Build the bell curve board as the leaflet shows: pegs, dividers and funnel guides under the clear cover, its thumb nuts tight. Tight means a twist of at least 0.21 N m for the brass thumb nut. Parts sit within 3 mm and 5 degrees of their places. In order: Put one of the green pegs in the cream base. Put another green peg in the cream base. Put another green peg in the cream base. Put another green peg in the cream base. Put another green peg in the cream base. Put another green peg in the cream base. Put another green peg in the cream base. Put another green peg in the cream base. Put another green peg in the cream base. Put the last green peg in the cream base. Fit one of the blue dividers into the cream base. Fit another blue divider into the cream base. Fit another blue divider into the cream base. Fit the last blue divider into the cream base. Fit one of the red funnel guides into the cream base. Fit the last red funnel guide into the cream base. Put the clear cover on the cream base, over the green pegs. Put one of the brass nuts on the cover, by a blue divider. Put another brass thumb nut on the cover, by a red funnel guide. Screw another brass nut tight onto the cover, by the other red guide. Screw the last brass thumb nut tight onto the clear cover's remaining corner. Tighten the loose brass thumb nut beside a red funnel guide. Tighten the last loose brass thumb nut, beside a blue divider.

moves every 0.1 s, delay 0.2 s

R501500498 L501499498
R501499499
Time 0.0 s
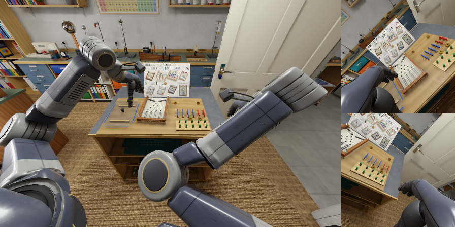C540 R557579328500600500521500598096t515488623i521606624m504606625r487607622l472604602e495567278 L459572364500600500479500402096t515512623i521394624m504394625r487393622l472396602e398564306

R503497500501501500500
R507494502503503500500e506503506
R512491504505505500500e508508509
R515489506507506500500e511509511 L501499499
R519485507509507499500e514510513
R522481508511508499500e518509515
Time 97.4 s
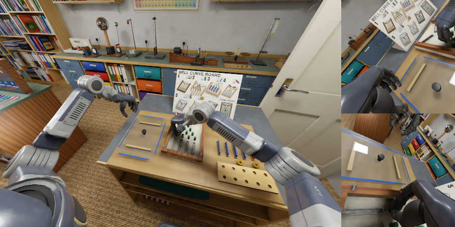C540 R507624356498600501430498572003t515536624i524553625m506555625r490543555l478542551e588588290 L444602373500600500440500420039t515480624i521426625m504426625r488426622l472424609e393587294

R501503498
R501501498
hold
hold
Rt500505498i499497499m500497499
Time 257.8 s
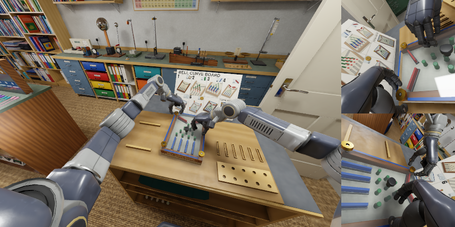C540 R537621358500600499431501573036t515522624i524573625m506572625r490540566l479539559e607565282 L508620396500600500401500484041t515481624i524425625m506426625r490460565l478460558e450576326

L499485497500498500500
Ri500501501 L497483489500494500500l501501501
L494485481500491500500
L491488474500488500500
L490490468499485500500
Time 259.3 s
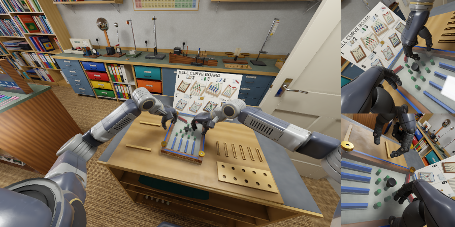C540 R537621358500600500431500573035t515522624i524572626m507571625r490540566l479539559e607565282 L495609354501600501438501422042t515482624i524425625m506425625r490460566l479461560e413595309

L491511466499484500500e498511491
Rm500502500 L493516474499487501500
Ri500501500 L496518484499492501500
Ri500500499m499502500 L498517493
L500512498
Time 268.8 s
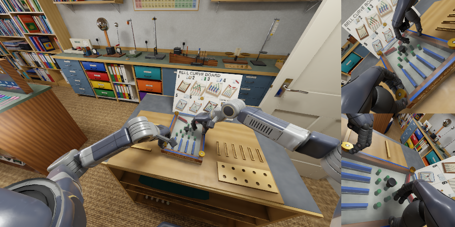C540 R537621358501600500431501573035t515522625i524572625m506572625r490540566l479539559e607565282 L490620336500600500447500415017t520470624i525437625m505439624r490460560l479460554e407603299

Ri500501501 L502499499500527499500t495473489m501510495r500499498l500499498
L502499499500527500500
Rt501500500 L502500498500527500500t493473489r500499499e494492501
Rt501501499 L503499498500521500500
L503499497500511500500t491473489i497516494m501509496r499499499l500499499
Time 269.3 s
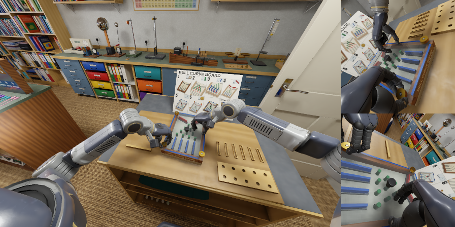C540 R537621358501600500431501573035t515521625i524571625m507571625r490540566l479539559e607565282 L490620337500600500414500449016t522469624i525436626m505440624r490459557l478459551e402600296

Ri500502500
Lt489473489m501508496r500499499
Ri500503501m500502501
Rt500499501m500502501 L501500499500500500500t488473489r500499500
Ri500503501
Ri500503501m500502501 Lt487473489
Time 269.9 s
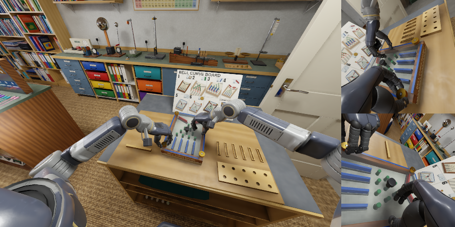C540 R537621358500600500431500573034t515522624i524571625m507571625r490540566l479539559e607565281 L490620337500600501410501457017t522470624i524436626m505440624r490457556l478458550e402599296

hold
L501500500500500500500t486472488
Rt499499500
hold
hold
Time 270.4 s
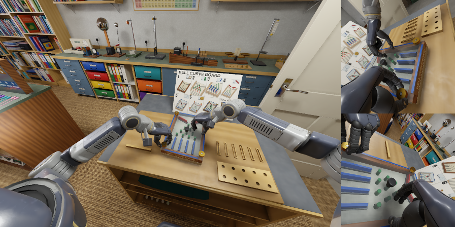C540 R537621358500600500431501573035t515522625i523572625m506572625r490540566l479539559e607565282 L490620337501600501411501455017t520470624i525436626m505440624r490457556l478458550e402600296

Lt491480493i498512496m500506497
Lt497494498i499503499m500502499
Lt500501500i500499500m500499500
Ri501502501 Lt499502500i500498500m500497500
Lt499503500i500497500m500496500
Lt499503500i500496500m500496500
Lt499503500
hold
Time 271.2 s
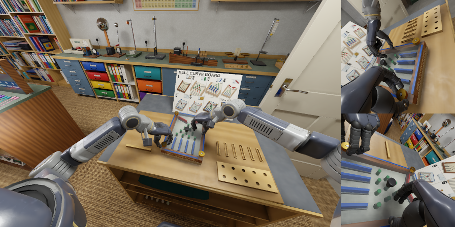C540 R537621358500600500431500573035t515522625i524572626m507572625r490540566l479539559e607565282 L490620337501600501410501456026t521474624i525432626m505436624r490457556l478458550e401599296

Lt497500500m501498500r500500503l500501501
Rt500499499 Lt496500500i499500500m501498501r500500504l501502505
Rm499501500 Lt496499500i499501500m501498501r500504505l500502504
Ri501502500 Lr500502506l501501506
Rt500500501 Lm500499500r500500503
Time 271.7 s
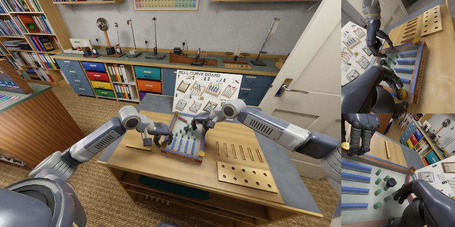C540 R537621358500600500431500573036t515521624i524572626m506572625r490540566l479539559e607565282 L490620337501600501410501456029t517476624i524431626m506432625r490458560l478460554e401599296

R500500500500500500500 Lt499500500r500499503l501501504
Rt500501501i500502501 Lr500500502l500500502
Ri500501500
Ri499499500m501499500 Lr500501501l500500501
Ri499498500 Lr500501501
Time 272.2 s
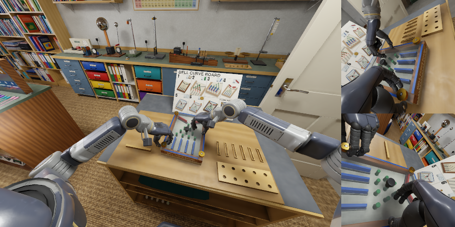C540 R536621358500600500431500573037t515521625i524574626m506573625r490540566l479539559e607565281 L490620337501600501410501456029t515475624i524431626m506431625r490459565l479461559e401599295

R500499499
hold
hold
hold
R500501498t500496500i500504500m500504500 Lt500505500i500495500m500495500
R501505497499500499500t500495500i500505500m500505500 L501499497500501500500t500509500i500491500m500491500
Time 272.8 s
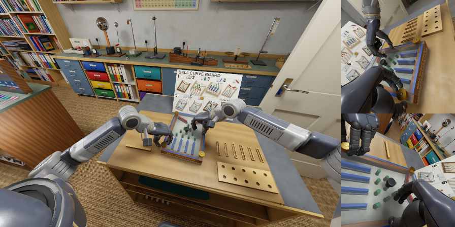C540 R537621358500600500431500573035t515522625i523572626m507572625r490540566l479539559e607565281 L490620337501600501410501456029t515475624i524431626m506431625r490460566l479461560e401599295

R502509495498500498500t500495500 L502499496499502501500
Rt501495500i501505500m500503500 L502499497
R501510497i501504500m500502500 L501500499500501500500
Ri501504500 L500500500
R500507497m500502501 L500498500
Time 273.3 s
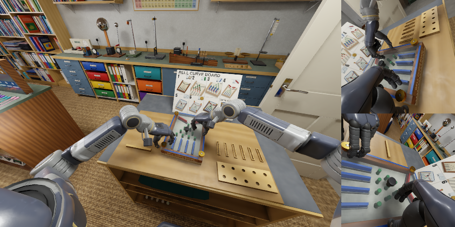C540 R537621358500600499432501573045t515516625i523576625m507577625r490540566l479539559e607565282 L490620336500600500409500458046t515484624i524422626m506423625r490460566l479461560e402599296

R501500497i501505501 L500492501
R503492497t500499500 L498485502500499500500
R510483495499502499500m500501501 L490481506500497500500
R521477492500505500500t500501500i500498500m500499500e512486488 L481480513500494500500
R535478488500508500500i500497500e519486477 L472482521500491500500e496493499
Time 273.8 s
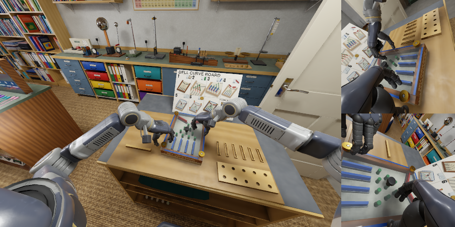C540 R539618356502600498432503574049t515515625i524580626m507579626r490540566l479539559e608563280 L488615337500600500410500456047t515484624i524422626m506422625r490460566l479461560e401596297

R545481486500510500500e522489470 L465484527500489500500e488489495
R550485486500510500500e522493467 L462487530500489500500e487487494
R551487486500511500500e520495465 L460488532500488500500e489489494
R551489485501511500500e517496465 L460490531500488500500e492492495
R552490485501511500500e515497465 L460491531501488501500e493491497
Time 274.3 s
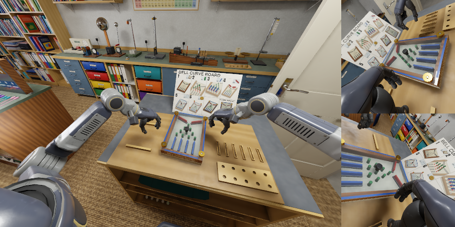C540 R562608350501600498447502585046t515516625i524578626m506578626r490540566l479539559e619558263 L470606353501600500421500439047t515484624i524422626m506422625r490460566l479461560e395591294

R552491485500511500500e512498467 L461492531501488501500e495491499
R552492485500511500500e509499469 L464493529500489500500e497492501
R551493485500511500500e507499470 L468495525500490500500e498492502
R549494486500511500500e505499474 L474496520501492501500
R542494487500510500500e504501478 L482497513501494501500
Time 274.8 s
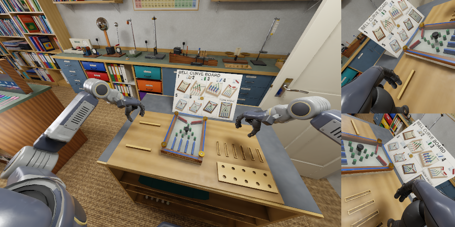C540 R591604342500600499465501594046t515516625i524577626m506578626r490540566l479539559e626556244 L450603369501600499435500424047t515484624i524422626m506422625r490460566l479461560e392586294

R534495489500507500500e502500485 L489498508
R524497492500505500500 L494499503500498500500
R515499495500504500500
R506498498
hold
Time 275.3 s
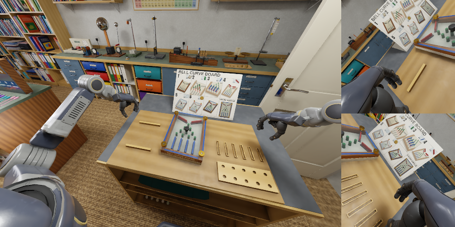C540 R607601338500600500478500598046t515516625i524577626m506578626r490540566l479539559e627556236 L444601374500600500440500420047t515484624i524422626m506422625r490460566l479461560e392584294

R500500499
hold
hold
hold
hold
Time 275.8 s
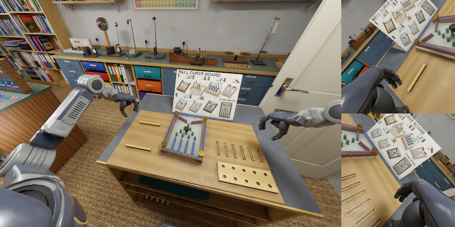C540 R608601338500600499478501598046t515516625i524577626m506578626r490540566l479539559e627556236 L444601373500600500440500420047t515484624i524422626m506422625r490460566l479461560e392584294

hold
hold
hold
hold
hold
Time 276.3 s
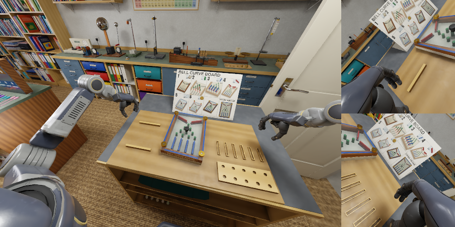C540 R608601338500600499478501598046t515516625i524577626m506578626r490540566l479539559e627556236 L444601373500600500440500420047t515484624i524422626m506422625r490460566l479461560e392584294

done
